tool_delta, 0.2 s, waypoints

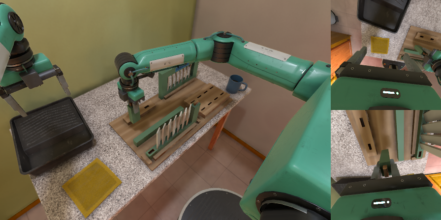R -120 535 499, 0 100 1, 70 0 -71, 25. L -330 349 347, 0 100 0, 69 0 72, 110. Camera 701, 2 74 68, 100 -3 0

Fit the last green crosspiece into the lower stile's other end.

R480545501499500500475 L500500500500500500500
